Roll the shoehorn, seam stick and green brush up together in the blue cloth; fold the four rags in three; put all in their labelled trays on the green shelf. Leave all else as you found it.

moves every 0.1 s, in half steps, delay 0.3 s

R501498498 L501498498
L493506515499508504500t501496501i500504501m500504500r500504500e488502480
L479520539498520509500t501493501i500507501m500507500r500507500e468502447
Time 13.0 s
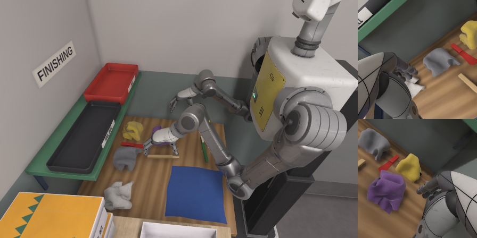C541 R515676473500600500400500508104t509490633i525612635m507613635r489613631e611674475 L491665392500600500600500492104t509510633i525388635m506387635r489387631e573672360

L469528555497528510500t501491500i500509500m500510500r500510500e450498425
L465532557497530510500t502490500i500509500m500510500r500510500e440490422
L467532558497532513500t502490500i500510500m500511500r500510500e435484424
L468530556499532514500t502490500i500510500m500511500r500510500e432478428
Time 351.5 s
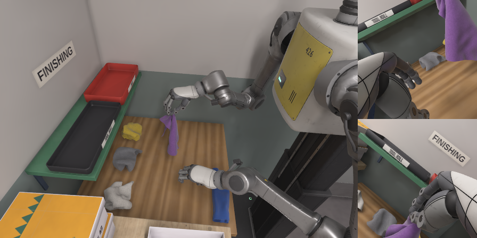C541 R499635420458591496410458491000t518547632i524557634m507558636r489553631e604646466 L522678367475592529590533472050t513482634i525416635m506416635r489416631e625637290

R505498517t501512495 L481476528521508512500
R503498512t501512495 L481476528521508512500
R502498507t501512495 L481478531521508512500
Rt501512495 L485480526520506510500
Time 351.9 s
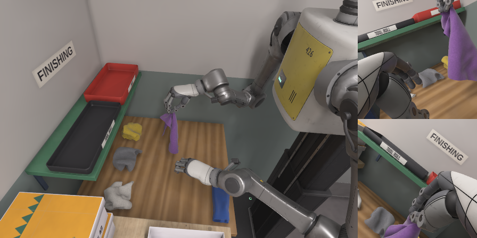C541 R499635424458591496410458491000t518547633i524557635m507558636r489553631e605645469 L518672374470584544586545474050t513482634i525416635m506416635r489416631e623638292

Rt501512495 L493488515
Rt501512495
Rt501512495
Rt501512495
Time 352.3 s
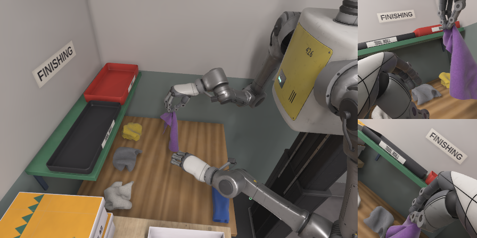C541 R499635425458591496410458491000t518547633i524557635m507558636r489553631e606645470 L514668380466575557581554477050t513482634i525416635m506416635r489416631e621640295

Rt501512495 L501500498
Rt501512495
Rt501512495
Rt501512495 L503500500
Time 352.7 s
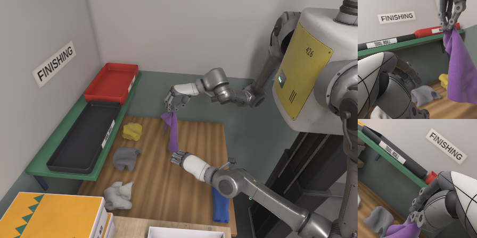C541 R499635425458591496410458491000t518547633i524557635m507558636r489553631e606645470 L514668381466575557581554477050t513482634i525416635m506416635r489416631e621640296

Rt501512495
Rt501512495
Rt501512495
Rt501512495
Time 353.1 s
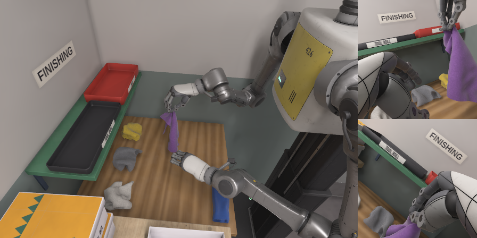C541 R499635425458591496410458491000t518547633i524557635m507558636r489553631e606645470 L513668381466575557581554477050t513482634i525416635m506416635r489416631e621640296

Rt501512495
Rt501512495
Rt501512495
Rt501512495
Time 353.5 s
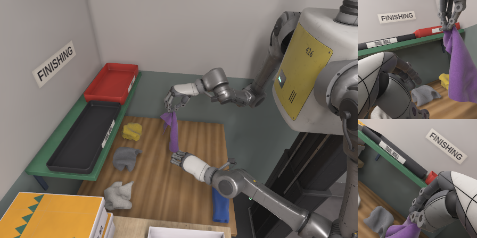C541 R499635425458591496410458491000t518547633i524557635m507558636r489553631e606645470 L514668381466575557581554477050t513482634i525416635m506416635r489416631e621640296

Rt501512495
Rt501512495
Rt501512495
Rt501512495
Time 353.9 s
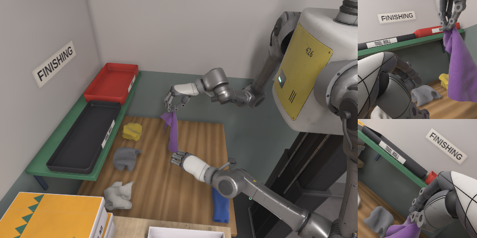C541 R499635425458591496410458491000t518547633i524557635m507558636r489553631e606645470 L514668381466575557581554477050t513482634i525416635m506416635r489416631e621640296

Rt501512495
Rt501512495
Rt501512495
Rt501512495
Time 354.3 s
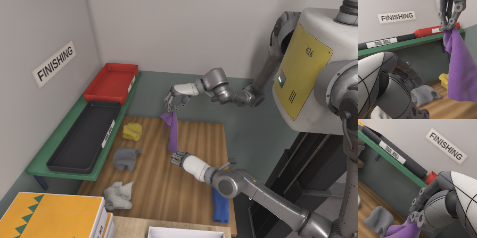C541 R499635425458591496410458491000t518547633i524557635m507558636r489553631e606645470 L514668381466575557581554477050t513482634i525416635m506416635r489416631e621640296

Rt501512495
Rt501512495 L497498500501502498500
Rt501512495 L478498503505502491500
Rt501512495 L456496504509500482500
Rt501512495 L448496508510500477500
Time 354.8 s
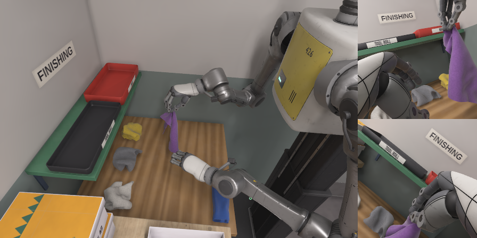C541 R499635425458591496410458491000t518547633i524557635m507558636r489553631e606645470 L514668381466575557581554477050t513482634i525416635m506416635r489416631e621640296

Rt501512495 L450496512511500476500
Rt501512495 L454494512510500477500
Rt501512495 L458494515510500477500
Rt501512495 L462494516510500477500
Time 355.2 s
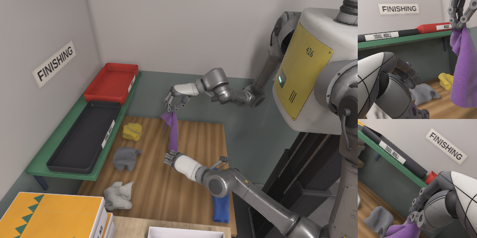C541 R499635425458591496410458491000t518547633i524557635m507558636r489553631e605645470 L506668382474575561586547479050t513482634i525416635m506416635r489416631e609641291

Rt501512495 L462496516510500477500e423486488
Rt501512495 L464496517510500477500
Rt501512495 L467496520510502477500
Rt501512495 L472496526510506477500
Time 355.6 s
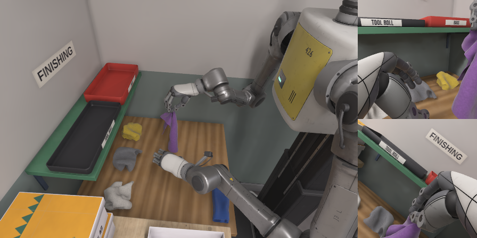C541 R499635425458591496410458491000t518547633i524557635m507558636r489553631e606645470 L497667385487573567593533482050t513482634i525416635m506416635r489416631e593640289

Rt501512495 L474496533510508477500
Rt501512495 L472498539510510477500
Rt501512495 L473498547510510477500
Rt501512495 L475498554507510478500
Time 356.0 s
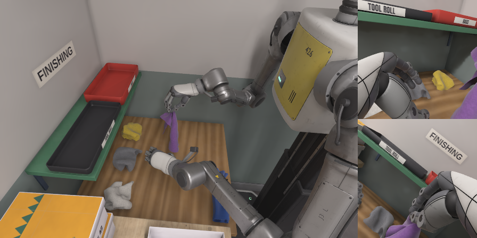C541 R499635425458591496410458491000t518547633i524557635m507558636r489553631e606645470 L490667390500568573597518482050t513482634i525416635m506416635r489416631e577636287

Rt501512495 L479496555507510478500
Rt501512495 L480496551510512477500
Rt501512495 L484498543510512477500
Rt501512495 L488498531510510477500
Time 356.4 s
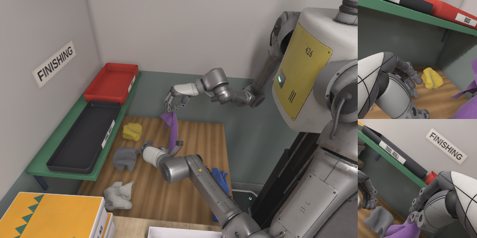C541 R499635425458591497410458491000t518547633i524557635m507558636r489553631e606645470 L485667400517561577597503476050t513482634i525416635m506416635r489416631e560630288

Rt501512495 L494498518508508481500
Rt501512495 L498498506504506488500
Rt501512495 L500498500
Rt501512495
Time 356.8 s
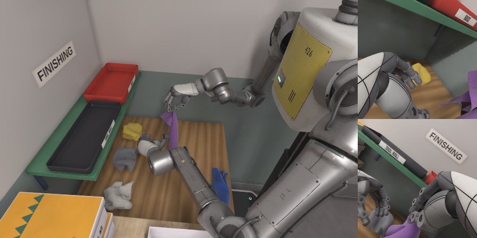C541 R499635425458591496410458491000t518547633i524557635m507558636r489553631e606645470 L482666409533551580594489468050t513482634i525416635m506416635r489416631e543622292

Rt501512495
Rt501512495
Rt501512495
Rt501512495
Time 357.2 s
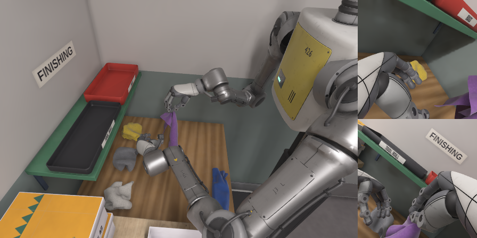C541 R499635425458591496410458491000t518547633i524557635m507558636r489553631e606645470 L482666410537547580593485466050t513482634i525416635m506416635r489416631e537617292

Rt501512495
Rt501512495 L504496501
Rt501512495
Rt501512495
Rt501512495
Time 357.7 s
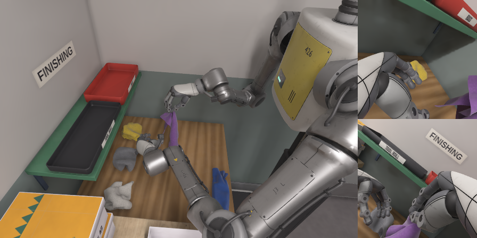C541 R499635425458591496410458491000t518547633i524557635m507558636r489553631e606645470 L482666410537547580593485466050t513482634i525416635m506416635r489416631e537617292

Rt501512495 L502498501
Rt501512495
Rt501512495
Rt501512495 L509504515t500497500i500504500m500504500r500504500
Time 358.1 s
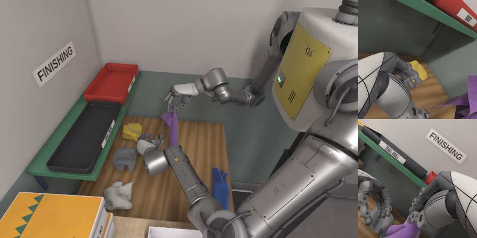C541 R499635425458591496410458491000t518547633i524557635m507558636r489553631e606645470 L482666410537547580593485466050t513482634i525416635m506416635r489416631e537617292

Rt501512495 L517516539t501496500i500505500m500505500r500505500
Rt501512495 L523522554t501496500i500505500m500505500r500505500
Rt501512495 L523522551t501496500i500504500m500504500r500504500
Rt501512495 L521520545
Rt501512495 L519518538t500497500i500502500
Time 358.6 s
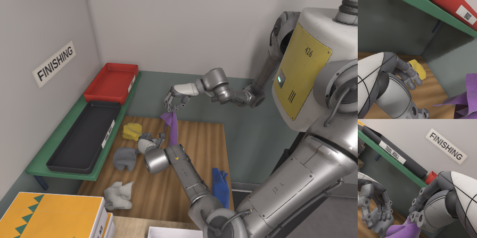C541 R499635425458591496410458491000t518547633i524557635m507558636r489553631e606645470 L483668414538547580593485465044t514480634i525419635m506419635r489419631e538619295

Rt501512495 L517516534t500501500
Rt501512495 L516514528t499500500
Rt501512495 L514512524t500496500i500503500m500502500
Rt501512495 L511512519t500499500i500499500m501500500
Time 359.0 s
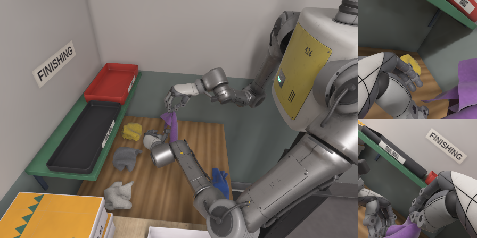C541 R499635425458591496410458491000t518547633i524557635m507558636r489553631e606645470 L487672423538547580593485465036t514476634i525423635m506423635r489423631e542626304

Rt501512495 L509508512i500499500m500499500
Rt501512495 Lm500499500
Rt501512495
Rt501512495
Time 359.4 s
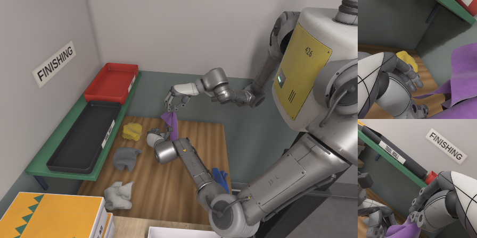C541 R499635425458591496410458491000t518547633i524557635m507558636r489553631e606645470 L490675429537547580593485465033t515474634i525425635m507424635r489423631e544629309

Rt501512495
Rt501512495
Rt501512495
Rt501512495 Lt500497500i500504500m500504500r500504500
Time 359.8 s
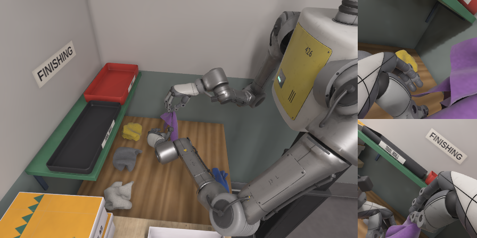C541 R499635425458591496410458491000t518547633i524557635m507558636r489553631e606645470 L490676429537548580593485466036t514475634i525424635m507423635r489423631e545629310

Rt501512495 Lt501496500i500505500m500505500r500505500
Rt501512495 Li500505500m500505500r500505500
Rt501512495 Lt500497500i500505500m500505500r500505500
Rt501512495 Lt500497500i500505500m500505500r500505500
Rt501512495 Li500505500m500505500r500505500
Rt501512495 Lt500497500i500505500m500505500r500505500
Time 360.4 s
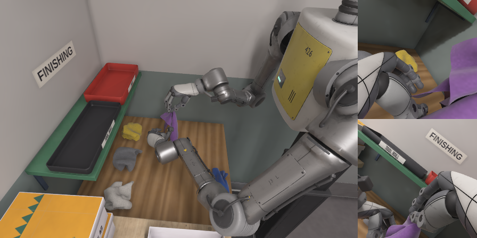C541 R499635425458591496410458491000t518547633i524557635m507558636r489553631e606645470 L490676429537548580593485466028t515472634i525428635m507428635r489428631e545629310

Rt501512495 Lt501497500i500505500m500505500r500505500
Rt501512495 Lt501496500i500505500m500505500r500505500
Rt501512495 Lt501496500i500505500m500505500r500505500
Rt501512495 Li500505500m500505500r500505500
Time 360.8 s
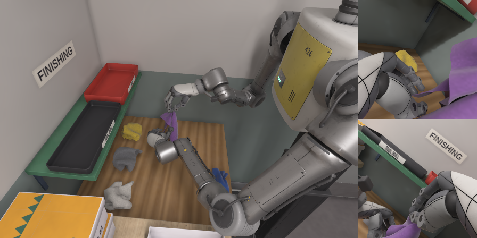C541 R499635425458591496410458491000t518547633i524557635m507558636r489553631e606645470 L490676429537548580593485466018t515469634i525435635m506434635r489434631e545629310

Rt501512495 Lt501497501i500506500m500505500r500505500
Rt501512495 Lt501496501m500505500r500504500
Rt501512495 Lt501495501r500503500
Rt501512495 Lt501494500i500505499m500505500r500505500
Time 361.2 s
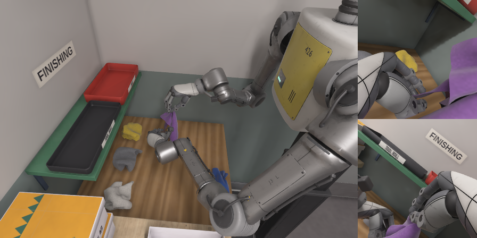C541 R499635425458591496410458491000t518547633i524557635m507558636r489553631e606645470 L490676429537548580593485466008t516464634i525441636m506441636r489440631e545629310

Rt501512495 Lt501493500
Rt501512495 Lt501493500
Rt501512495 Lt501491499
Rt501512495 Lt501491497i498504498m500503498
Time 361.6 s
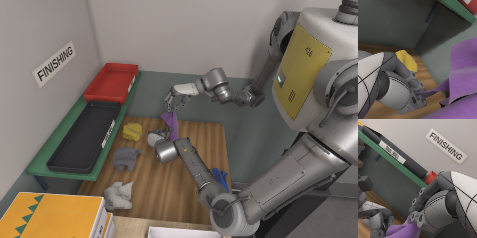C541 R499635425458591496410458491000t518547633i524557635m507558636r489553631e606645470 L490676429537548580593485466000t517460635i525445636m507446636r489445632e545629310

Rt501512495 Lt502485495i497509497m500505498
Rt501512495 Lt503479492i497512495m499506497
Rt501512495 Lt503479492i497513495m499506497
Rt501512495 Lt502479492
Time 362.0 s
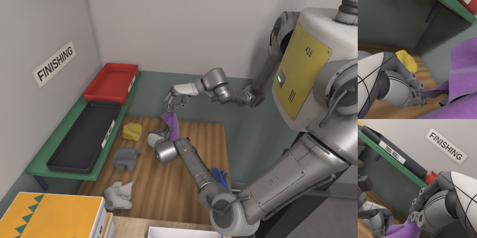C541 R499635425458591496410458491000t518547633i524557635m507558636r489553631e606645470 L490676429537548580593485466000t517457636i526445636m507448636r489448631e545629310

Rt501512495 Lt502480492
Rt501512495 Lt502479492
Rt501512495 Lt502479492
Rt501512495 Lt502479492
